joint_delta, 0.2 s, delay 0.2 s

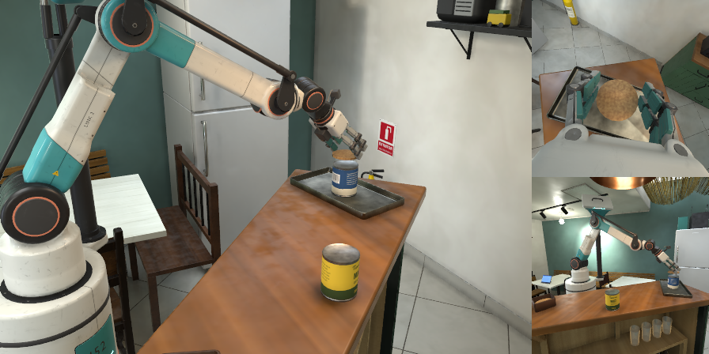R joints -48 33 119 15 47 159, 562 651 149, 33 63 -71, 89 -46 0, 78. Torso joints 351. Camera 786 -704 594, -31 88 -37, 94 33 0

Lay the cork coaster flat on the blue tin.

R500501500503502495490
